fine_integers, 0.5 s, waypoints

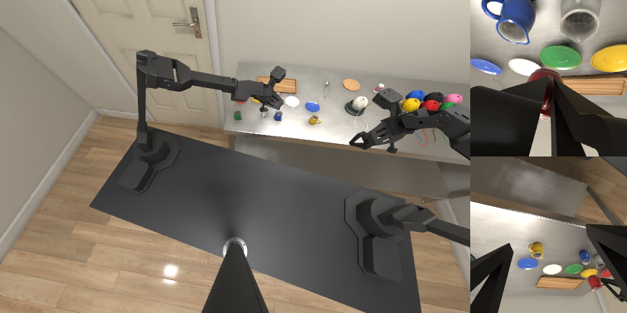R 255 -299 208, 25 24 -94, -68 73 1, 66. L 437 24 109, 61 -28 -74, 44 90 2, 4. Camera -148 19 665, 41 13 -90, 31 -95 0
25497,-29870,20812,-10213,26093,1953,6600,43750,2442,10949,5487,23450,-1874,386

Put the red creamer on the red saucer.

25493,-29876,20804,-10213,26093,1953,6600,47809,20337,8379,9265,22496,-2911,0
